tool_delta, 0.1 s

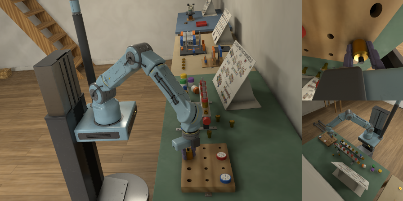R 85 725 946, 1 100 2, -92 1 -39, 30. Base. Camera 1591, -5 44 90, 99 11 0

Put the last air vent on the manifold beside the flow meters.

R500499487500500500470
